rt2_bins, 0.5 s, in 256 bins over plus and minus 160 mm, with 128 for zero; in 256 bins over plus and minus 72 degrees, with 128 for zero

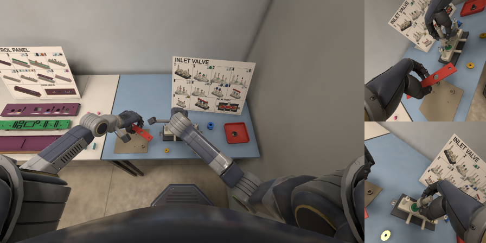R 454 40 132, 0 9 -100, 100 -3 0, 23, tips 15 27 124, 23 66 125, 6 64 125, -11 43 56, -22 42 51. L 419 218 142, 0 0 -100, -83 56 0, 22, tips 14 -26 124, 24 -63 125, 6 -63 125, -10 -43 56, -22 -42 51. Base. Head 0 62. Camera 98 2 817, 47 0 -88, 0 -100 0

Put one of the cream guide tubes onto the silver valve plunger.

0 126 127 118 127 126 129 233 128 128 128 128 128 128 128 128 128 128 128 128 128 128 128 128 128 128 128 128 128 235 128 128 128 128 128 128 128 128 128 128 128 128 128 128 128 128 128 128 128 128
